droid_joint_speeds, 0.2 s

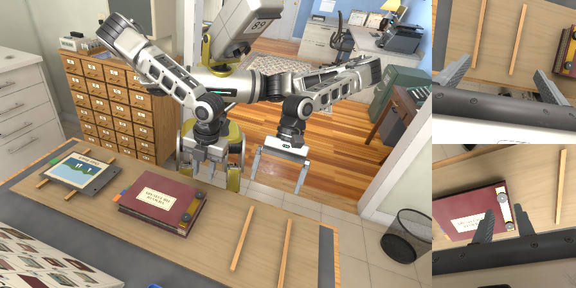R joints 136 15 -129 100 -46 66 84, 411 -60 153, 0 0 -100, 42 91 0, 35. L joints 131 43 -121 117 -82 58 45, 456 134 168, 39 -18 -90, -42 -91 0, 110. Torso joints 374. Base. Camera 912 -96 626, -80 10 -59, 6 99 9

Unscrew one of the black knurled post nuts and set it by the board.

[-0.28, 0.09, -0.01, 0.12, -0.34, -0.17, 2.15, 0.68, 0.00, 0.00, 0.00, 0.00, 0.00, 0.00, 0.00, 0.00, 0.000, 0.000, 0.000, 0.00]
